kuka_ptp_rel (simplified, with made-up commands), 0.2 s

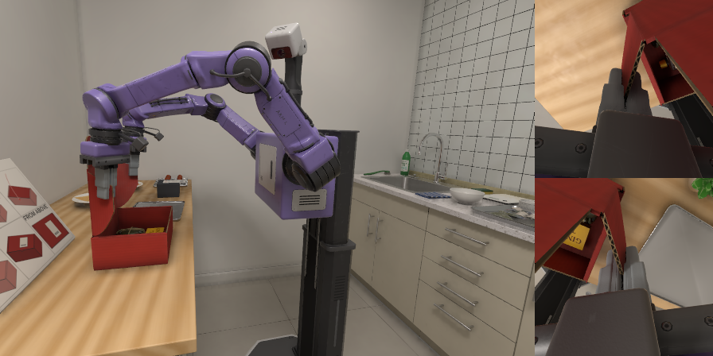R joints 135 26 47 83 -22 -89 29, 569 -162 212, 8 5 -100, 57 -82 0, 6. L joints 145 10 25 81 -1 -78 10, 575 151 211, 8 -5 -100, -59 -81 0, 6. Torso joints 707. Base. Camera 387 890 379, -28 -94 -18, -96 28 3

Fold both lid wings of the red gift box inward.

R: PTP_REL {A1 3.19, A2 -3.72, A3 -3.78, A4 1.66, A5 2.09, A6 3.66, A7 13.25}
R: GRIP(0.0)
L: PTP_REL {A1 2.01, A2 -4.66, A3 -2.51, A4 1.02, A5 3.82, A6 1.77, A7 12.50}
L: GRIP(0.0)
